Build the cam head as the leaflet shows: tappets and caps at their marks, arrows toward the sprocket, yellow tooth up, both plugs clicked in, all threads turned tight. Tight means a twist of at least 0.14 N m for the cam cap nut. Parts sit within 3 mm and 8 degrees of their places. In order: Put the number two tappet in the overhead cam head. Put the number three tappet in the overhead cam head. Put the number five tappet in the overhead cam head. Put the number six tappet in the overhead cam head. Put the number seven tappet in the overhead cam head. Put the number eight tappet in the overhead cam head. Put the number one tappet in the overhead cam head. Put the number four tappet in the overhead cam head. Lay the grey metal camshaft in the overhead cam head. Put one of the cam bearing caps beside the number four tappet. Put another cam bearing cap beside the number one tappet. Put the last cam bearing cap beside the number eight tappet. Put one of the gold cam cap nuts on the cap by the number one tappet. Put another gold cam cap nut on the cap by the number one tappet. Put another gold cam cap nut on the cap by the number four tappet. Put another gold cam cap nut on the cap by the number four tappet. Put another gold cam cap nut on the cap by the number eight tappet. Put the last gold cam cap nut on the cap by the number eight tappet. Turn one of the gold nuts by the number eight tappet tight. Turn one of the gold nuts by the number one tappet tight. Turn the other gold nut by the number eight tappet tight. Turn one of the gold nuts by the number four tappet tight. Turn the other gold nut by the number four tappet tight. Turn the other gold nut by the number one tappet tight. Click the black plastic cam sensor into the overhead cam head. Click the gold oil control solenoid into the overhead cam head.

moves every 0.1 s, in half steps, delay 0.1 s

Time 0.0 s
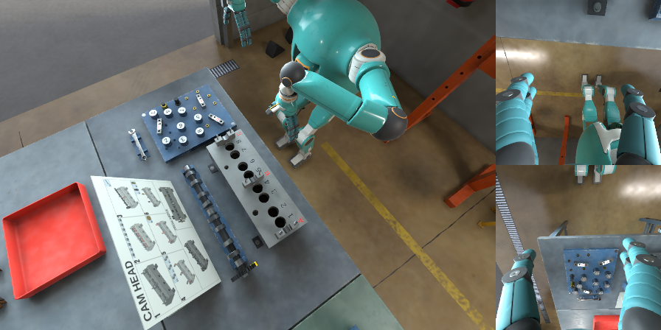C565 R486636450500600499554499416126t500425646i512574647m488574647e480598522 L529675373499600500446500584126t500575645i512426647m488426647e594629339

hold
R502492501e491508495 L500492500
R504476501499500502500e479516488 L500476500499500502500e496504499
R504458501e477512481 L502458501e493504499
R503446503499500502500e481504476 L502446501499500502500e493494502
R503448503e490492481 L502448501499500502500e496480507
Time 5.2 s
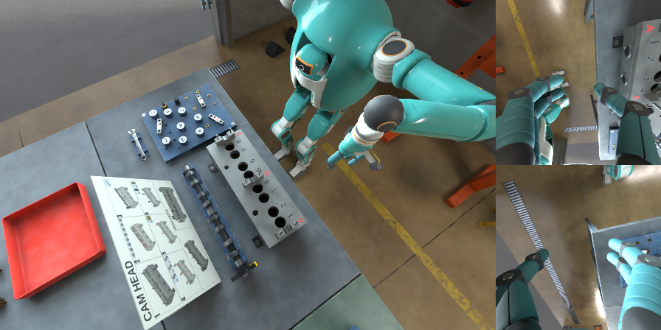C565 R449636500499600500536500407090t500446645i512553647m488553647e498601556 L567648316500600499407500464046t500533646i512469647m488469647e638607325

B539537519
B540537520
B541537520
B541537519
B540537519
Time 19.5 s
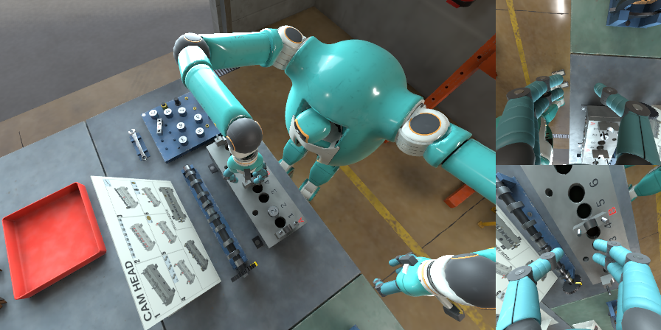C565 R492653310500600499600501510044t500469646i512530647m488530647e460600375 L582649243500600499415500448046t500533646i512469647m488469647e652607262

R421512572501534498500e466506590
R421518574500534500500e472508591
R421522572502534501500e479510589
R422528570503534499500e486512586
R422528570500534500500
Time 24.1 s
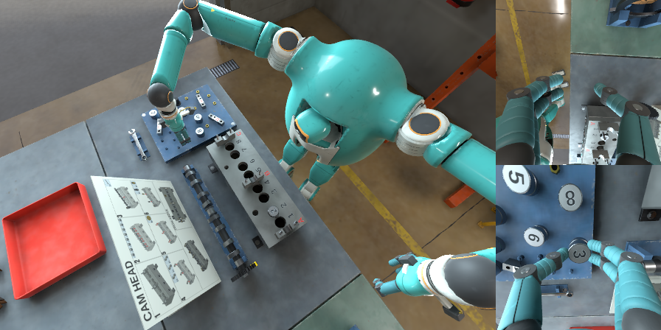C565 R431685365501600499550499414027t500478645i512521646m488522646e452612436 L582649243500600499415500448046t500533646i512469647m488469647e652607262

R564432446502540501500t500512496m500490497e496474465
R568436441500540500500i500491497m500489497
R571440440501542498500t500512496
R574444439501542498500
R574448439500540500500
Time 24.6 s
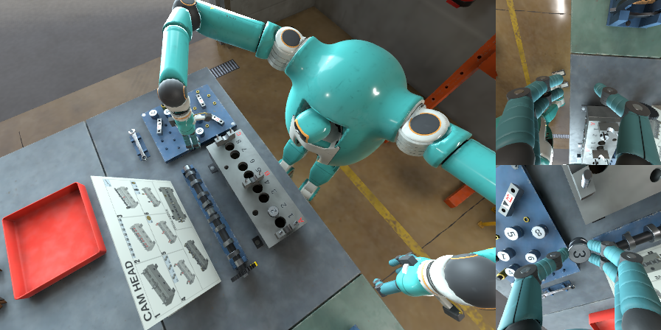C565 R450667350501600500514500401027t500478645i512521646m488522646e451606427 L582649243500600499415500448046t500533646i512469647m488469647e652607262

R577450436500542500500e501472435
R577454436500542500500e506468428
R578458434500542500500
R578462434500542500500
R581466433500540500500
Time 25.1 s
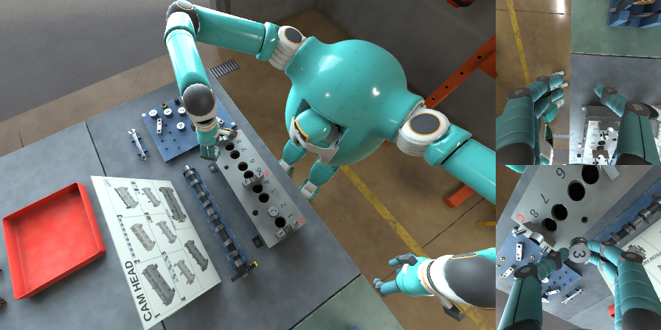C565 R471654333500600500475500403027t500478645i512521646m488522646e452599407 L582648243500600499415500448046t500533646i512469647m488469647e652607262

R581470431500540500500e527470416
R584478430500542500500e534470414
R583488432498542499500e538478416
R583502432498540499500e542486416
R580520435500540500500e546492418
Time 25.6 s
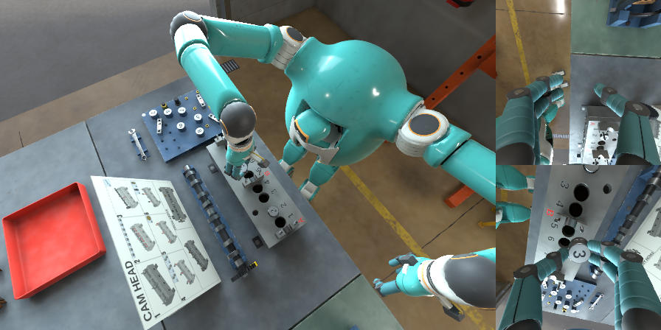C565 R494649314501600500440500420027t500478645i512521646m488522646e460592384 L582649243500600499415500448046t500533646i512469647m488469647e652607262

R568538443500538500500
R555558455500536500500
R536570470498534499500
R518568484497528501500
R509550495498520499500
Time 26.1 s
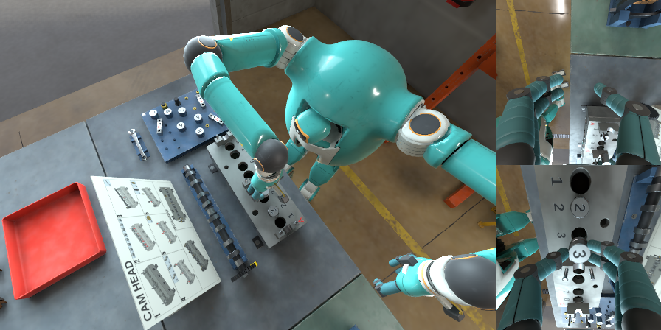C565 R510663301501600501417501445027t500478645i512521646m488522646e469594365 L582649243500600499415500448046t500533646i512469647m488469647e652607262

R504528500500510500500
R500512500500504500500
hold
hold
R500498500
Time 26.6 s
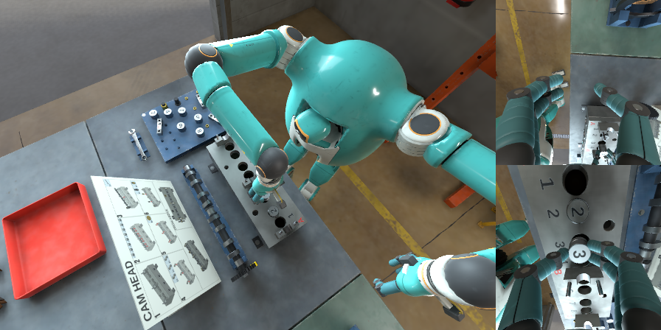C565 R510668301501600500413501451027t500478645i512521646m488522646e470598363 L582649243500600499415500448046t500533646i512469647m488469647e652607262

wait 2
R498508499
R497518497
R497520497
R498516499
R500518500
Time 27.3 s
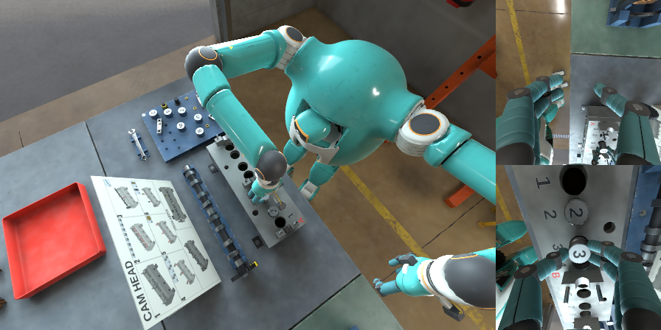C565 R510671300501600500413501451027t500478645i512521646m488522646e469599362 L582649243500600499415500448046t500533646i512469647m488469647e652607262

R502518501
hold
R500502500
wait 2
Rt500506498i500496499m500495499
Rt500499500i500499500m500499500
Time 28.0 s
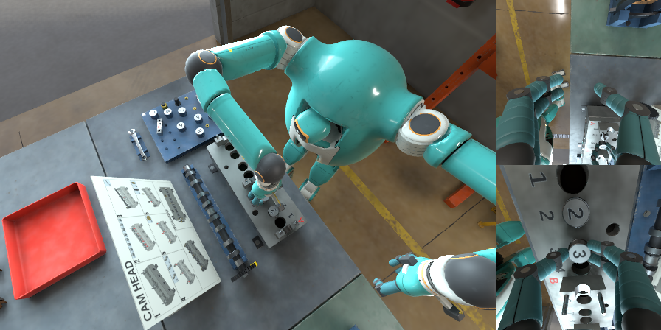C565 R510675301501600500413501451027t500478645i512521646m488522646e469601362 L582649243500600499415500448046t500533646i512469647m488469647e652607262

Rt500498500i500501500m500501500
Rt500498500i500503500m500503500
Rt500497500i500504500m500504500
Rt500494500i500507500m500506500
hold
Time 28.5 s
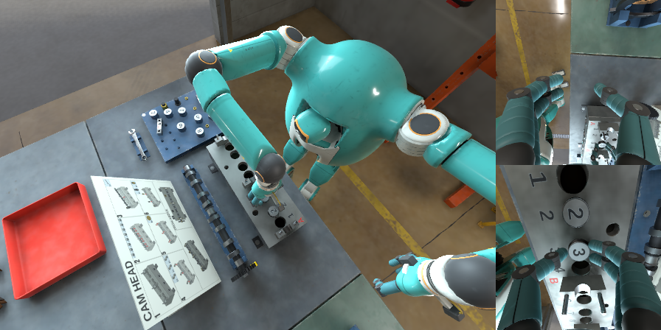C565 R510674301501600500413501451033t500475645i512524646m488525647e469601362 L582649243500600499415500448046t500533646i512469647m488469647e652607262

hold
hold
Rt500499500
R500492500
R500478500e505482504
R499456502500496500500
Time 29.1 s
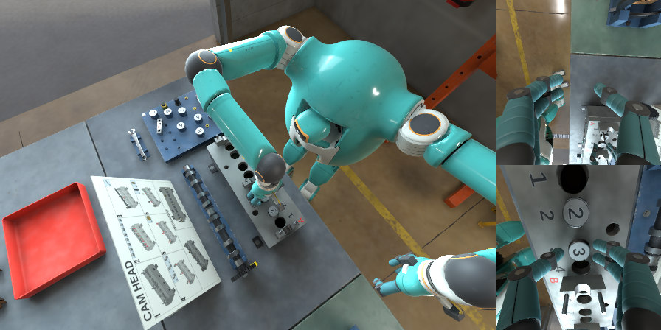C565 R510674301501600500413501451043t500469645i512529646m488530647e469601362 L582649243500600499415500448046t500533646i512469647m488469647e652607262

R495436506500490500500
R485428519500484500500
R473428536500480500500
R462436555500478500500
R454450569500476500500
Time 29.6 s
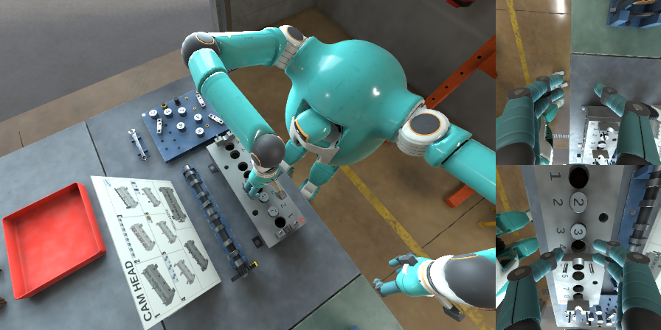C565 R507657305501600500419500442044t500469645i512529646m488530647e467593369 L582649243500600499415500448046t500533646i512469647m488469647e652607262

R445464578500474500500e463486587
R441476583503474499500e464492594
R440486585503476499500
R440494585500476500500
R441500583500474500500
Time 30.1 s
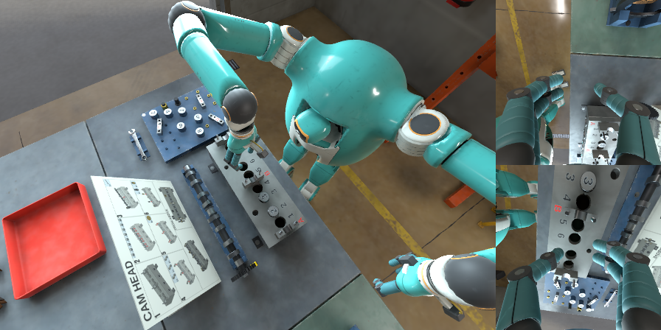C565 R491648326501600500435500424044t500469645i512529646m488530647e457591393 L582649243500600499415500448046t500533646i512469647m488469647e652607262

R440506585502474501500
R440512585502476501500
R442516584503476499500
R443518582501474498500e508516600
R441522581500474500500e516514600
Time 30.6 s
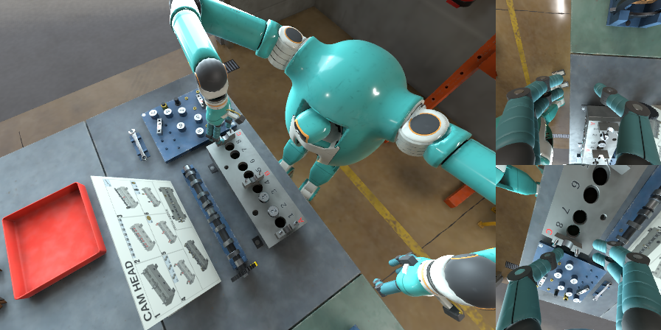C565 R475650350501600500455500411044t500469645i512529646m488530647e453596421 L582649243500600499415500448046t500533646i512469647m488469647e652607262

R443528582500476500500
R444532580500476500500
R444538580502474501500
R446540576502474501500
R447546575500474500500
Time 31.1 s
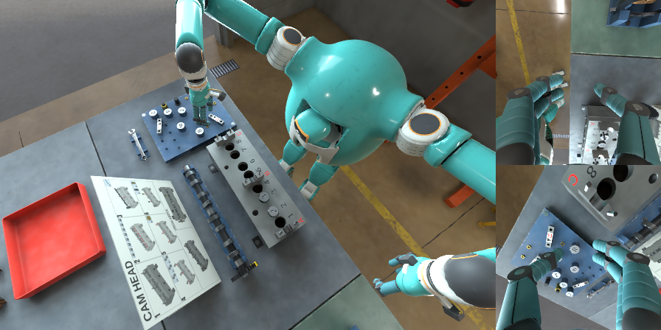C565 R459658372501600499477500403044t500469645i512529646m488530647e459601447 L582649243500600499415500448046t500533646i512469647m488469647e652607262

R448552571499476502500
R453560566499476502500
R457570562500474500500
R467574549500476500500
R480568530499480502500
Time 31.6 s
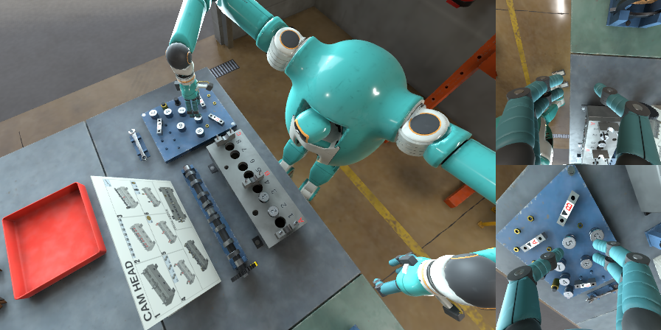C565 R445674391501600499501499400044t500469645i512529646m488530647e468603461 L582649243500600499415500448046t500533646i512469647m488469647e652607262

R489552515499486502500
R495532506500492500500
R499514502
hold
hold
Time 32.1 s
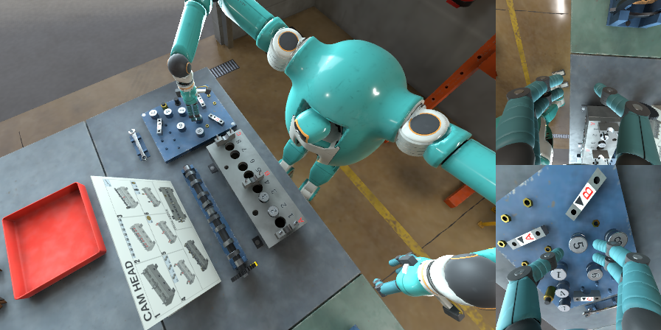C565 R442686396501600499513499401044t500469645i512529646m488530647e468604462 L582649243500600499415500448046t500533646i512469647m488469647e652607262

R500500500
hold
R500506500
R499518502
R497526501502498501500
R497528501
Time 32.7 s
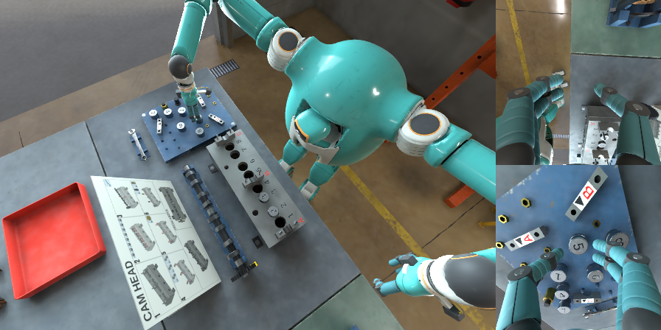C565 R442688396501600499512499401044t500469645i512529646m488530647e468605462 L582649243500600499415500448046t500533646i512469647m488469647e652607262

R500526500499500502500
R500520500
R500512500
hold
hold
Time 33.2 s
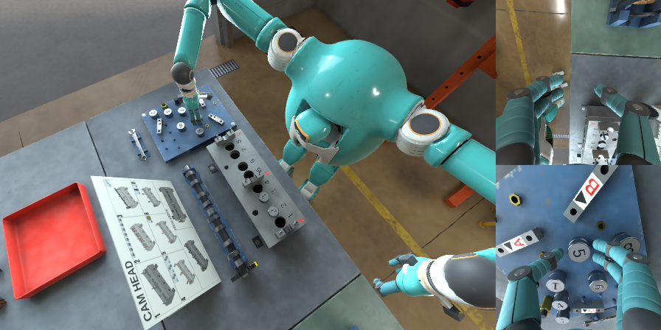C565 R441694396500600499513499401044t500469645i512529646m488530647e466606460 L582649243500600499415500448046t500533646i512469647m488469647e652607262

hold
Rt500505500i500496500m500495500
hold
Rt500505500i500496500m500495500
Rt500505500i500496500m500495500
Rt500505500i500496500m500495500
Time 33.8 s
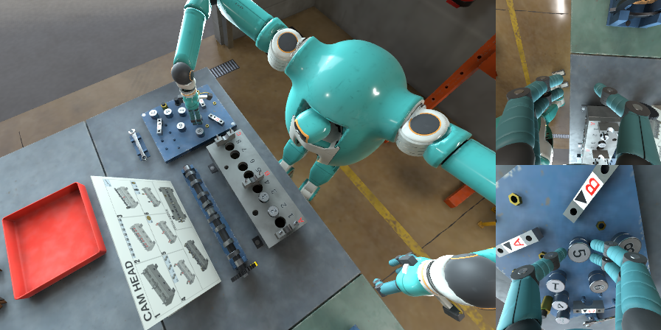C565 R441694396500600499513499401034t500474645i512525646m488525647e466606460 L582649243500600499415500448046t500533646i512469647m488469647e652607262

Rt500505500i500496500m500495500
Rt500499500i500496501m500499500
Rt500503499i500499500m500497499
Rt500508498i500496499m500493498
Rt500514496i500493497m500490497
R500492500500502500500t500514495i500491497m500490497
R500478500500504500500t500514495i500490497m500488496
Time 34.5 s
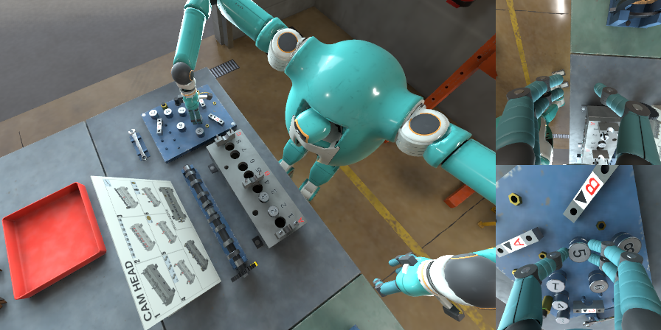C565 R441694396500600499513499401027t500478645i512522646m488522647e466606460 L582649243500600499415500448046t500533646i512469647m488469647e652607262

R503454497500510500500
R507428490500520500500
R514412480500528500500
R523408469501534498500
R533412456501534498500
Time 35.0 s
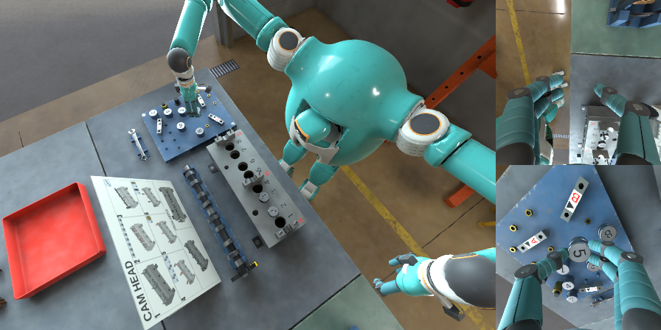C565 R444677393499600499495499400026t500478645i512522646m488521647e469603462 L582649243500600499415500448046t500533646i512469647m488469647e652607262

R541420444500534500500
R547430435500534500500
R552440429501534498500e466488443
R557450423501534498500e462484433
R559456417500534500500e462484419
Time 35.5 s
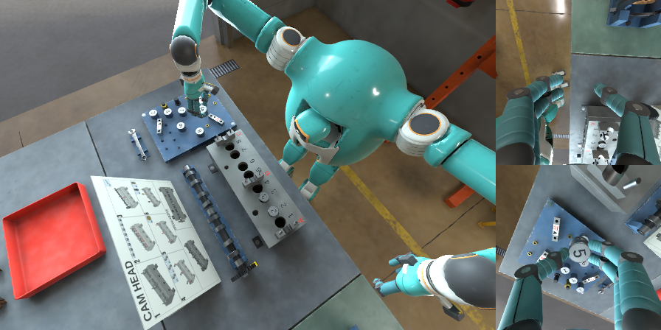C565 R456657376500600499463499407026t500478645i512522646m488521647e463602453 L582649243500600499415500448046t500533646i512469647m488469647e652607262

R561468418500534500500e467484413
R562474416500534500500e472480406
R563482414500534500500e477480400
R563488414500534500500e486478399
R565496413500536500500
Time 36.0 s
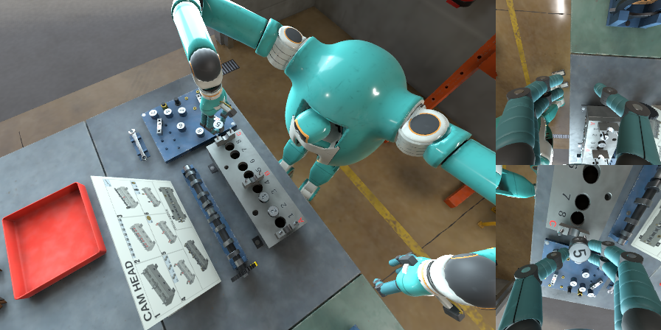C565 R474650353500600500436500423026t500478645i512522646m488521647e454596428 L582649243500600499415500448046t500533646i512469647m488469647e652607262

R564500412498536499500
R563514414498534499500
R562520416498534499500
R556530424498532499500e520494408
R545544439499528502500
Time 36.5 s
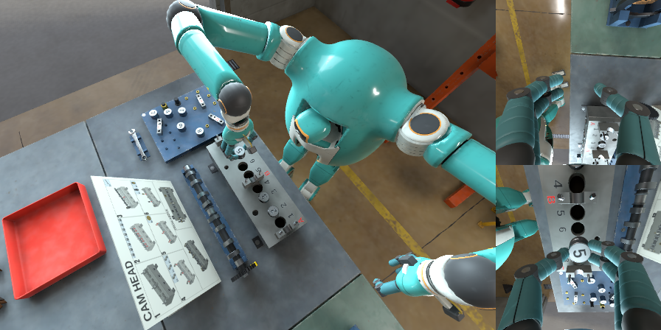C565 R492652329500600500415500448026t500478645i512522646m488521647e455593398 L582649243500600499415500448046t500533646i512469647m488469647e652607262

R531554461499522502500
R514560484498512499500
R503552499
R499534502
R500518500
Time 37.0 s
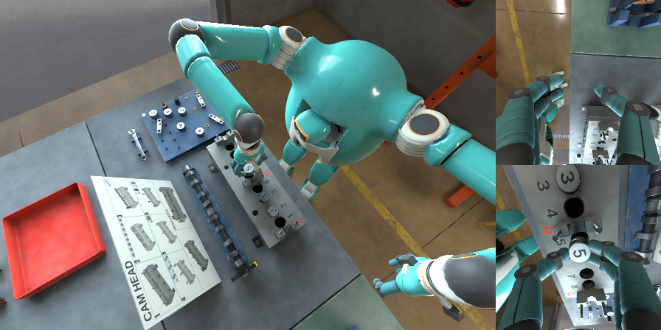C565 R497666322500600500408500460026t500478645i512522646m488521647e457597385 L582649243500600499415500448046t500533646i512469647m488469647e652607262

R500508500
hold
hold
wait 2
R502506496
R501514492
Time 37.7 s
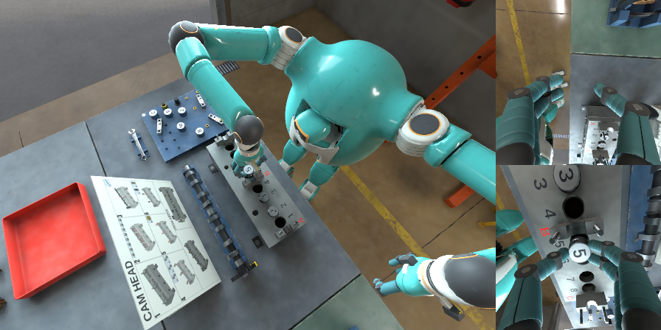C565 R497668322500600500408500460026t500478645i512522646m488521647e457598385 L582649243500600499415500448046t500533646i512469647m488469647e652607262

R501516494
R499514497
R500514500
R500514500
R500512500
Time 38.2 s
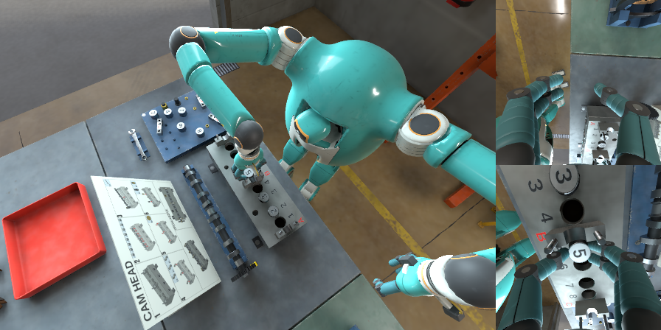C565 R497672321500600500408500460026t500478645i512522646m488521647e456601383 L582649243500600499415500448046t500533646i512469647m488469647e652607262

R500512500
hold
hold
hold
R500500500t500506498i500495498m500494498
Rt500501500i500499500m500499500
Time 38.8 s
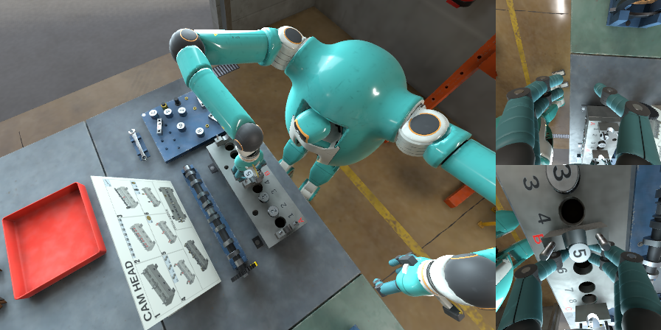C565 R497675321500600500408500460026t500478645i512522646m488521647e456602382 L582649243500600499415500448046t500533646i512469647m488469647e652607262

Rt500499500i500502500m500501500
Rt500498500i500503500m500503500
Rt500497500i500504500m500504500
Rt500493500i500506500m500507500
hold
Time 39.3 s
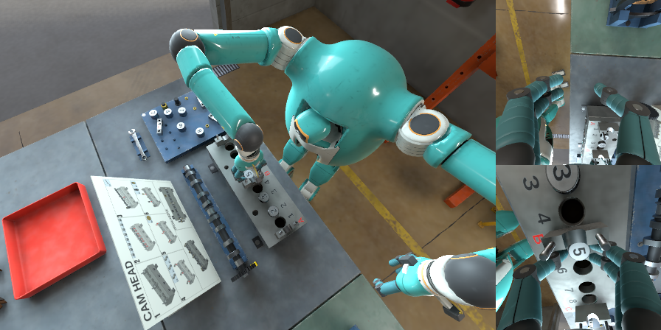C565 R497675321500600500408500460033t500475646i512525646m488525647e456602382 L582649243500600499415500448046t500533646i512469647m488469647e652607262

hold
hold
hold
R500492500
R500476500
R500458500
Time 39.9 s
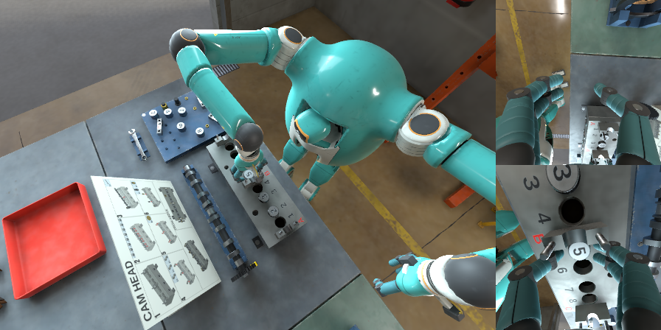C565 R497674321500600500408500460044t500469646i512530647m488530647e456602383 L582649243500600499415500448046t500533646i512469647m488469647e652607262

R500446500e509468509
R500440500
R497438501500498500500
R485450513500492500500
R466464531500484500500
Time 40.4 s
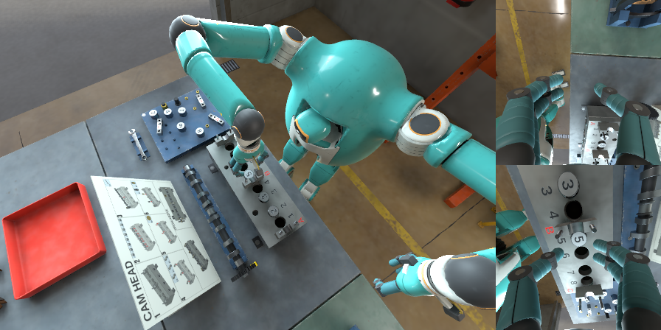C565 R497659321500600499409500459044t500469646i512530647m488530647e458594385 L582649243500600499415500448046t500533646i512469647m488469647e652607262

R448476547500476500500
R431486561500470500500
R423494568500468500500
R422500570502466501500e486514595
R423504568502466501500e495510590
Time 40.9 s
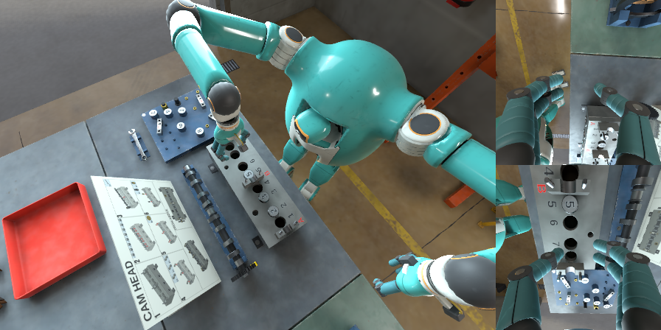C565 R482653335500600498421499439044t500469646i512530647m488530647e453596405 L582649243500600499415500448046t500533646i512469647m488469647e652607262

R423508568501466498500
R423510568500466500500
R423514568502466501500
R423518568502466501500
R424522567500466500500
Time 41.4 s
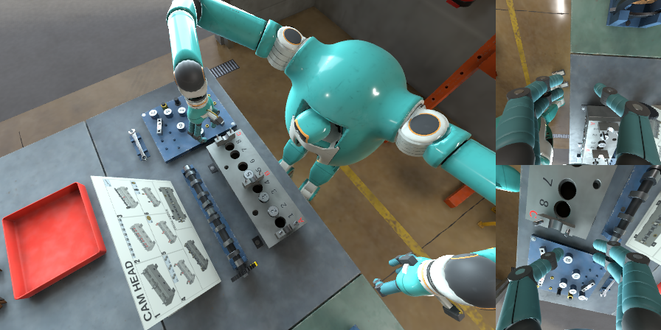C565 R460656354500600499444499417044t500469646i512530647m488530647e453600429 L582649243500600499415500448046t500533646i512469647m488469647e652607262

R426526567500466500500
R426532567499464502500
R427540564499464502500
R431546561502466501500
R435556556502466501500
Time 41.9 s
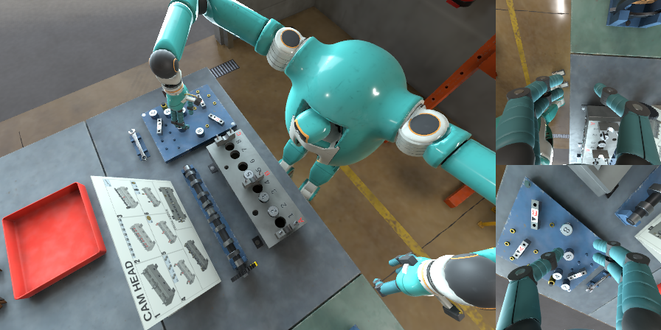C565 R439664372500600499474499403044t500469646i512530647m488530647e458604446 L582649243500600499415500448046t500533646i512469647m488469647e652607262

R442566551500466500500
R455572541499468502500
R472568527499474502500
R485554513499480502500e499504497
R494534504500488500500
